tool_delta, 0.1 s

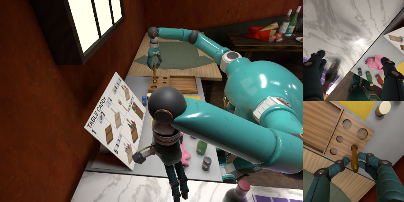R 0 563 1123, 0 100 -1, -89 0 -45, 18, tips 0 -18 145, 12 17 146, -12 17 147. L 21 445 262, 0 100 1, -44 -1 90, 126, tips 0 75 145, 12 -74 147, -12 -74 147. Base. Camera 711, -2 61 79, 100 4 0

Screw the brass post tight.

R498500501500500445500t500501500i500500500m500500500 L500500500 B500500500
